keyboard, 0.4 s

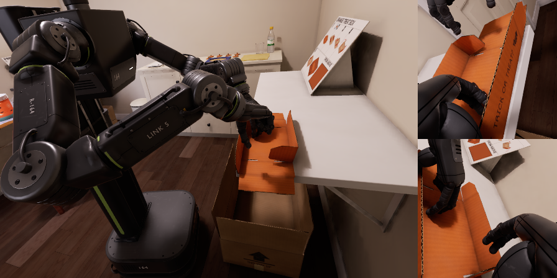R 87 268 422, 23 97 1, 81 -20 56, 54, tips 13 8 105, 20 77 107, 6 72 105, -9 34 55, -18 32 50. L 88 335 573, -1 100 2, -52 -2 85, 53, tips 13 -7 105, 20 -73 106, 5 -72 105, -8 -34 56, -17 -33 50. Base. Camera 1169, -7 52 85, 99 13 0

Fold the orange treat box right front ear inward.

R> a73 f10 s32 k5 q4 l1 z3 thumb 1 -5 0 index 0 5 0 middle -1 5 0 L> z7 index 0 1 -1
